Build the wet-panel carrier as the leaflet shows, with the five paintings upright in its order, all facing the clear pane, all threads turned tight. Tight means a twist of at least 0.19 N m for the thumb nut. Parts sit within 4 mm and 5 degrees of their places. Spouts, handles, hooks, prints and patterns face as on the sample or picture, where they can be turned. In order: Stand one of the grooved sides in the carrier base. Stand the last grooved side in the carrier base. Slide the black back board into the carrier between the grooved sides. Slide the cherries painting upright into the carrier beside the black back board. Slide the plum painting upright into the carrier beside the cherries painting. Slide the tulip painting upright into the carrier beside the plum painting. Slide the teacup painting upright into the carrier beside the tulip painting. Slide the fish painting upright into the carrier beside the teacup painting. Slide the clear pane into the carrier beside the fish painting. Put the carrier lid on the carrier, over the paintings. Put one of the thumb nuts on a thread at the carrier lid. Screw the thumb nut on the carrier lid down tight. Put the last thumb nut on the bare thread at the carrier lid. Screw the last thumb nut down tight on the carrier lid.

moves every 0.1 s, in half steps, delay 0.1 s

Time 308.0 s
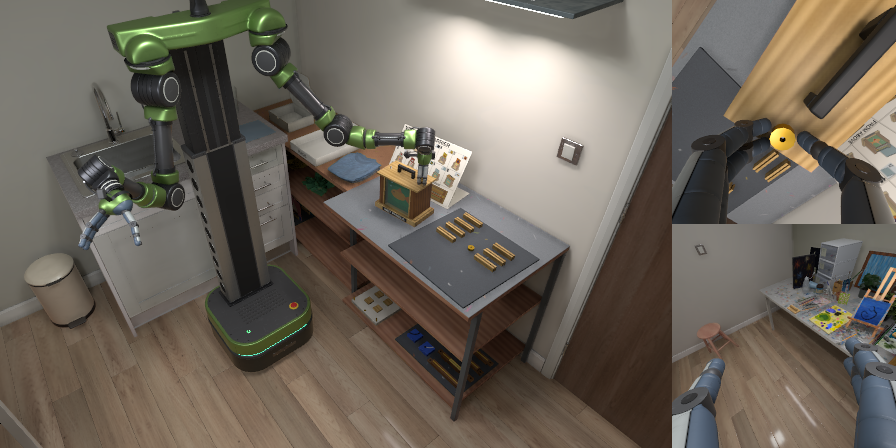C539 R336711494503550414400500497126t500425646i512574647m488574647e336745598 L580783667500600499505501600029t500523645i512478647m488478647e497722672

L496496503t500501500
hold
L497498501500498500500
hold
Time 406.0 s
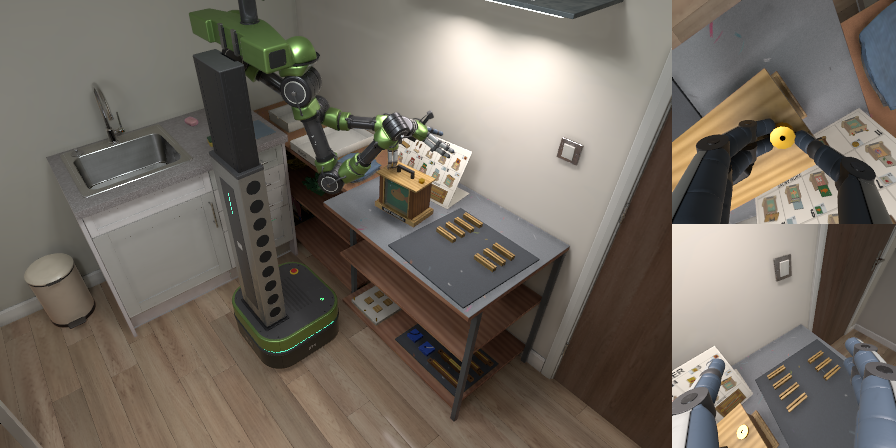C539 R591723636586550503504500400126t500425646i512574647m488574647e486757635 L550783698499600500503500600020t500519646i512482647m488482647e466723708

L497498501498632499500t500489496i500507497m500510497
L497498501501640498500t500482492i500512495m500515495
L497498501501644498500t500483493i500511496m500512496
L496498500501646498500t500483493i500512496m500513495
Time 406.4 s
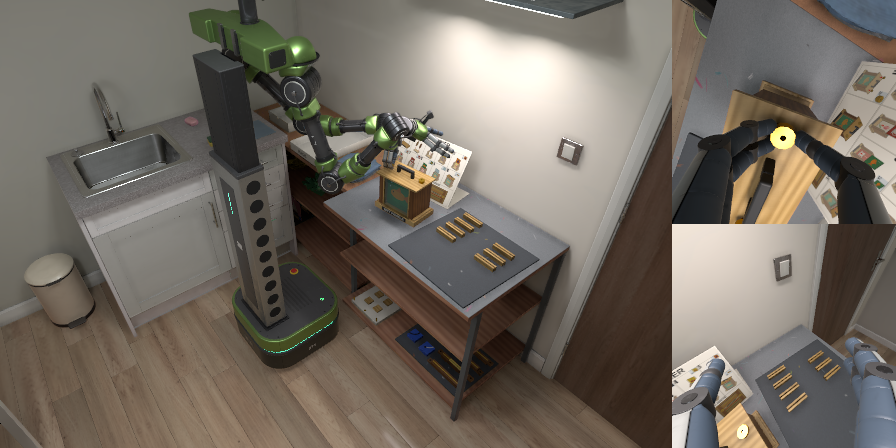C539 R591723636586550503504500400126t500425646i512574647m488574647e486757635 L550783698499600499567501574017t500518644i512484646m488484646e455736712

L496496500499646497500t500483493m500513495
L497496501499620497500
L497496501499578497500
hold
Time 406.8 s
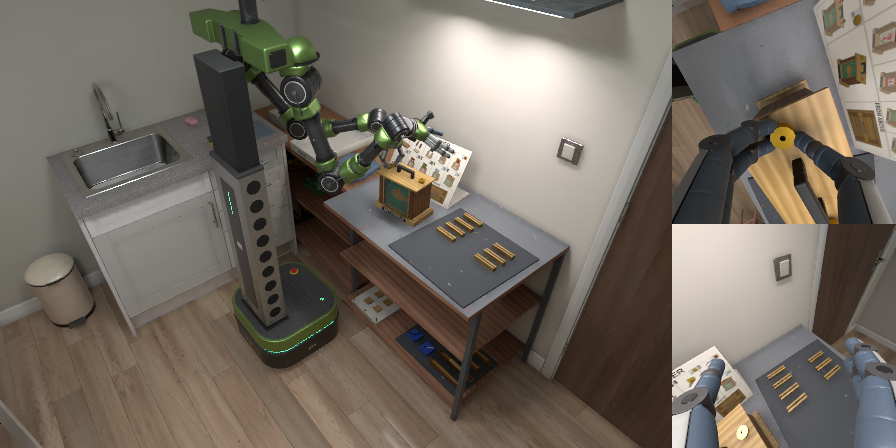C539 R591723636586550503504500400126t500425646i512574647m488574647e486757635 L550783698499600501600501509016t500518644i512484646m488484646e450741718

hold
hold
hold
L497496501498496499500t500487495i500509496m500510496
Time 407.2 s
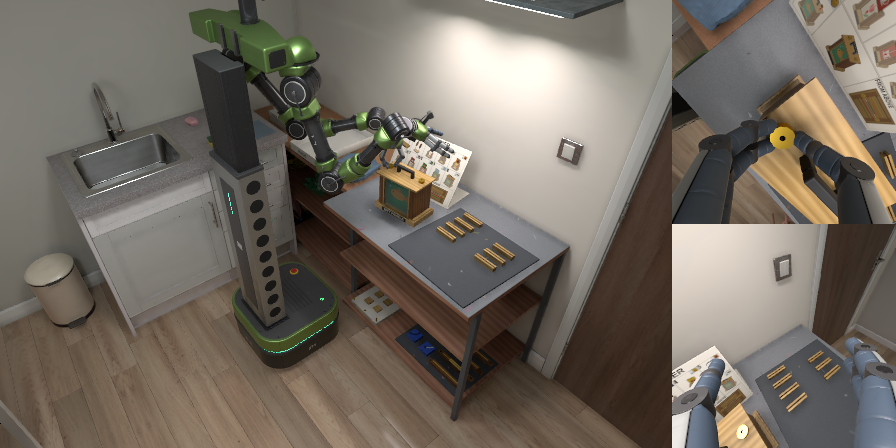C539 R591723636586550503504500400126t500425646i512574647m488574647e486757635 L550783698499600500600501498016t500517644i512484646m488484646e450742718

L497496501500486500500t500496499i500503499m500504499
L496496503500448500500t500501500i500499500m500499500
L496498503500406500500t500502500i500498500m500498500
L496498503501374498500t500503500i500497500m500497500
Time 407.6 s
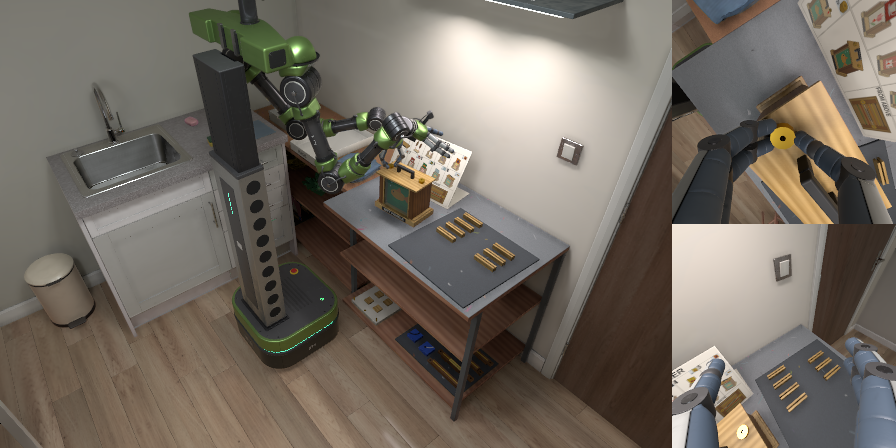C539 R591723636586550503504500400126t500425646i512574647m488574647e486757635 L550783698499600500598501521020t500520645i512483646m488482647e451741717

L497498501501360498500t500503500i500496500m500497500
L497498501503356499500
L498496499503354499500
L497496501504354497500i500498500m500498500
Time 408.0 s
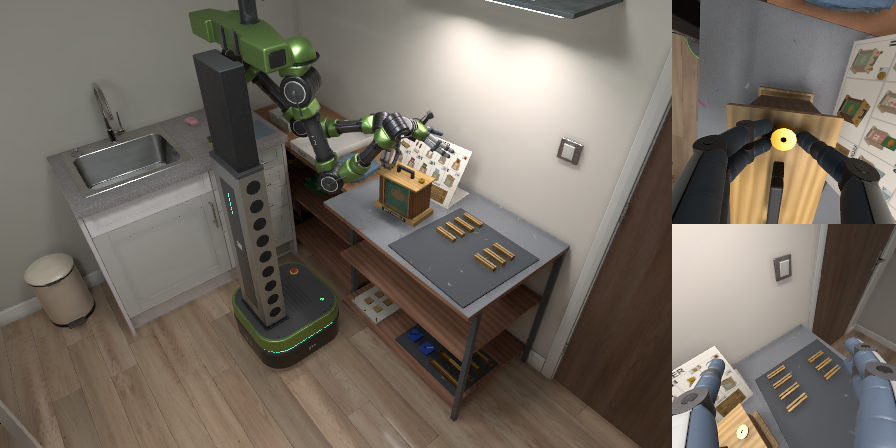C539 R591723636586550503504500400126t500425646i512574647m488574647e486757635 L550783698499600499555502584026t500523645i512479646m488479647e459732711

L497496501504362497500t500501500m500498500
L496496503504400497500i500498500m500498500
L495494504503442499500
hold
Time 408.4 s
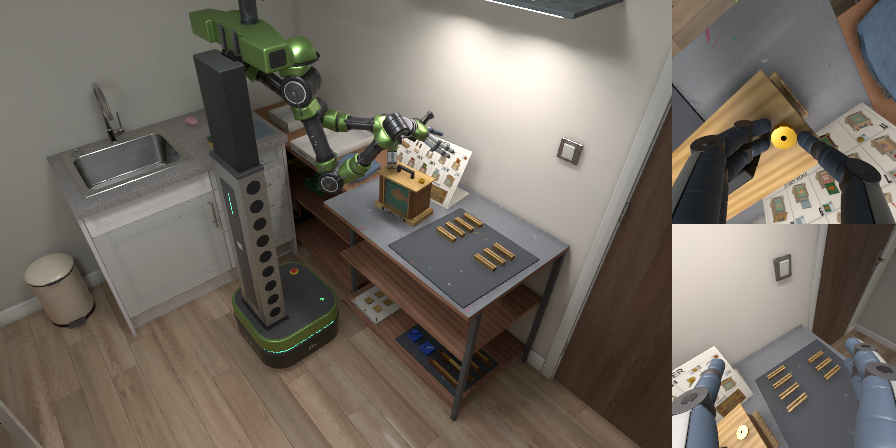C539 R591723636586550503504500400126t500425646i512574647m488574647e486757635 L550783698500600500499500600029t500523645i512478646m488478647e467722708

Lt500501500
hold
hold
hold
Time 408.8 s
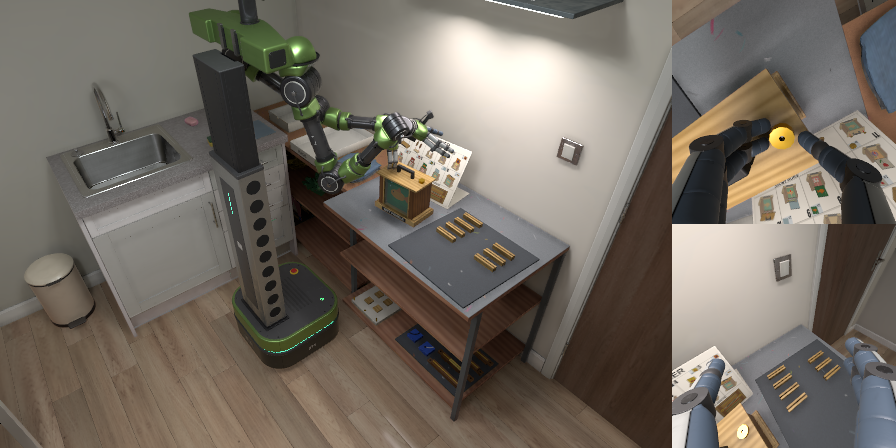C539 R591723636586550503504500400126t500425646i512574647m488574647e486757635 L550783698500600500492500600030t500524645i512477646m488477647e469719707

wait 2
L497498501500504500500t500497500i500503500m500504500
L497500501498508499500t500496500i500504500m500505500
L497500501498514499500m500505500
L497500501500520500500t500496501i500504501m500505500
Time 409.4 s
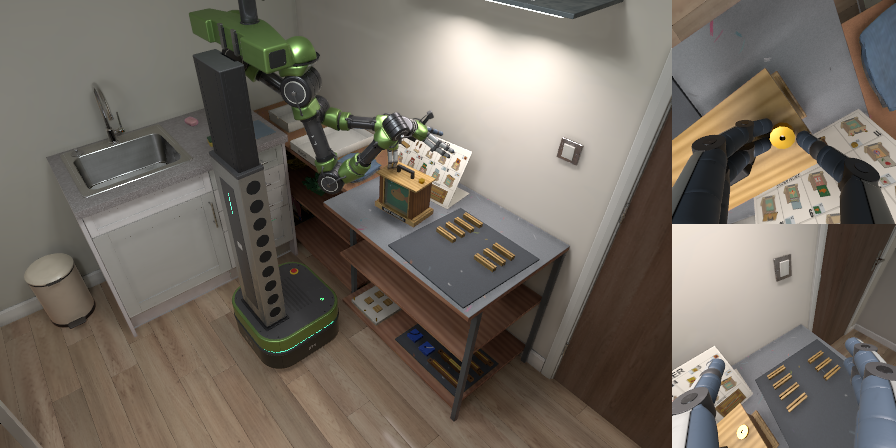C539 R591723636586550503504500400126t500425646i512574647m488574647e486757635 L550783698500600500496500600023t500521645i512480646m488481647e468720708

L497498501500534500500t500496501i500504501m500505500
L497498501500544500500t500496500i500504500m500501500
L497498501500540500500t500494498i500505498m500505498
L496500500500534500500t500482492i500514494m500514494
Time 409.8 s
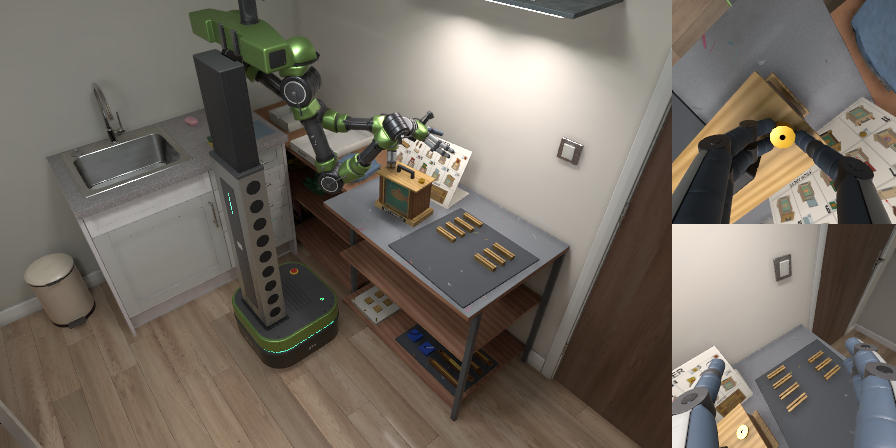C539 R591723636586550503504500400126t500425646i512574647m488574647e486757635 L550783698500600500516500599019t500519646i512482647m488482647e465725708

L497498501500548500500t500472485i500522490m500524490
L497498501500572500500t500471484i500523490m500524489
L498498499498592499500t500478489i500518493m500519493
L497496498499602497500t500479490i500517493m500517493
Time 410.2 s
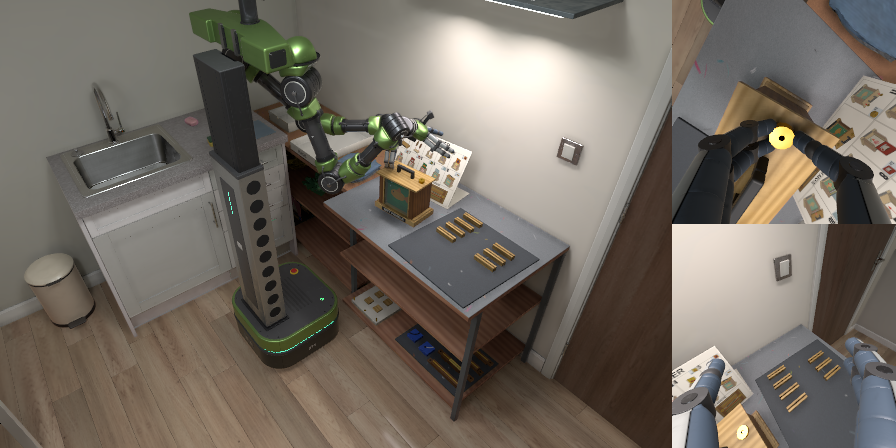C539 R591723636586550503504500400126t500425646i512574647m488574647e486757635 L550783698499600499548501588015t500516644i512484646m488485646e460731710

L497496498501606498500
L496496500501606498500t500476488i500520491m500520491
L496496500501606498500t500473486i500522490m500522490
L497496501499600497500t500471484i500524489m500525489
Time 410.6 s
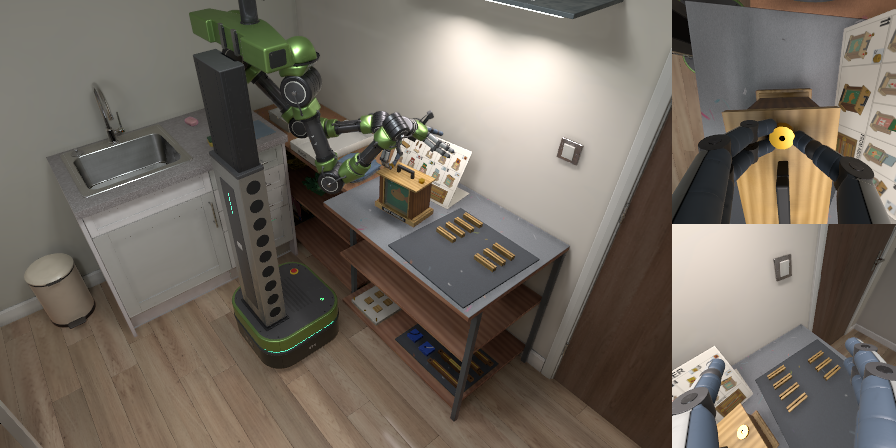C539 R591723636586550503504500400126t500425646i512574647m488574647e486757635 L550783698499600500589501546015t500517644i512484646m488485646e453739714

L497496501499574497500
hold
hold
hold
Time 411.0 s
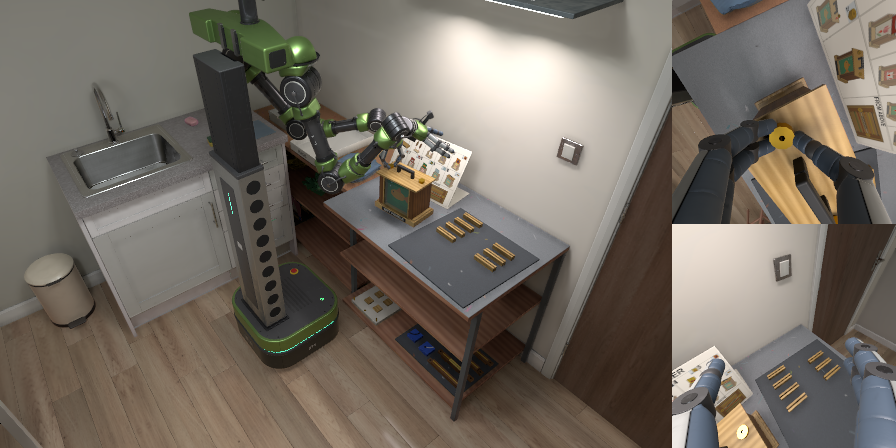C539 R591723636586550503504500400126t500425646i512574647m488574647e486757635 L550783698500600500599500516015t500516644i512484646m488485646e450741717

hold
hold
L497496501500510500500
L497496501500520500500
L497496501500528500500
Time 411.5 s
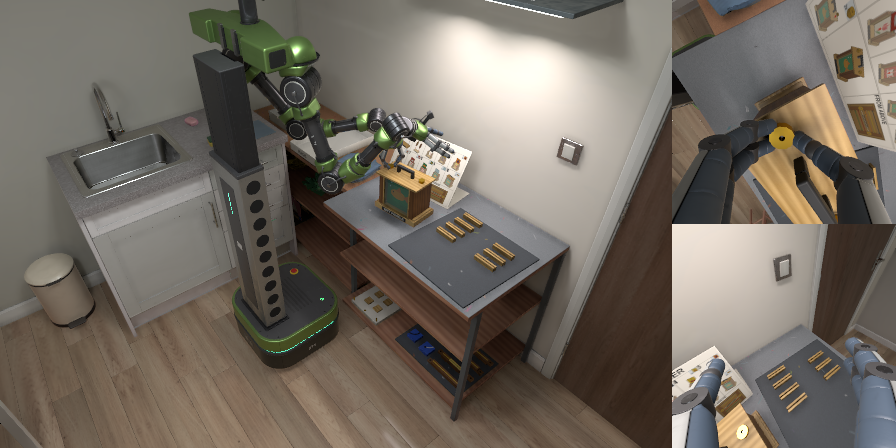C539 R591723636586550503504500400126t500425646i512574647m488574647e486757635 L550783698499600500599501513015t500516644i512484646m488485646e450741717

L497496501501530498500
hold
hold
L496496503
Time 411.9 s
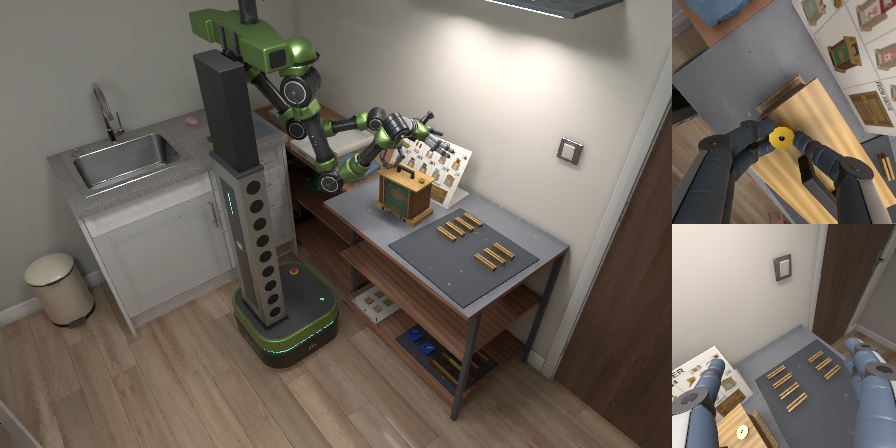C539 R591723636586550503504500400126t500425646i512574647m488574647e486757635 L550783698499600500600501499015t500516644i512484646m488485646e450742718

L496496503498502499500
hold
hold
hold
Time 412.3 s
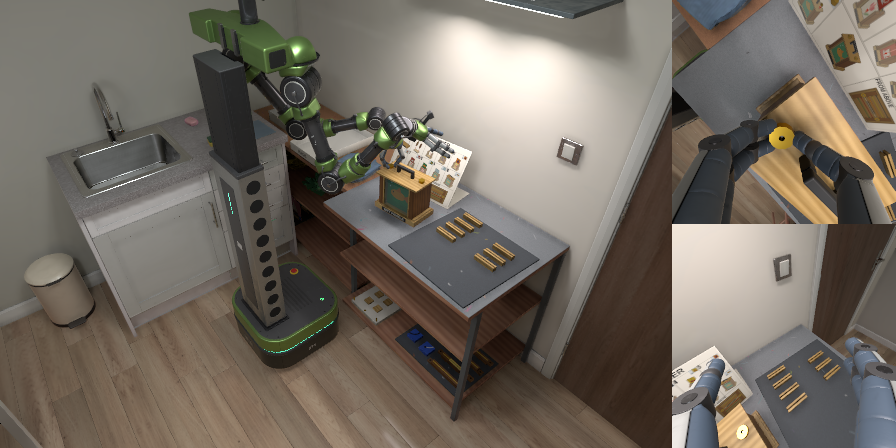C539 R591723636586550503504500400126t500425646i512574647m488574647e486757635 L550783698500600500600500498015t500516644i512484646m488485646e450742719

L496496503500496500500t500485493i500513495m500513495
L496496503500486500500t500499500i500501500m500501500
L496496503502448501500t500501500i500499500m500499500
L496498503502408501500t500502500i500497500m500498500
